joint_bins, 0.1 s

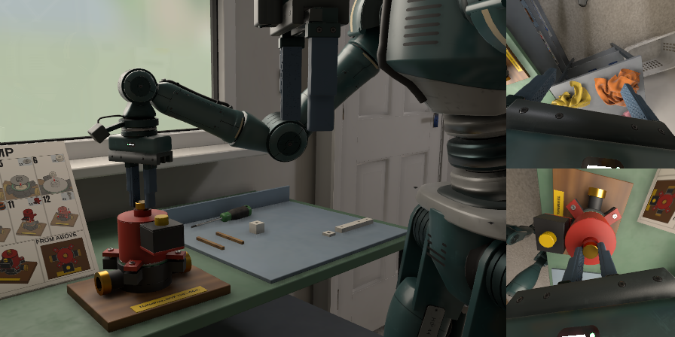R joints 41 4 -15 75 14 -114 140, 540 -177 177, 0 0 -100, 82 -57 0, 24. L joints 103 72 -90 127 100 -97 56, 345 283 365, 0 0 -100, 0 100 0, 110. Torso joints 491. Base. Camera 451 739 393, -12 -98 -17, -99 13 0

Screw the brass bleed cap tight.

128 128 128 128 128 128 128 34 128 128 128 128 128 128 128 255 128 128 128 128
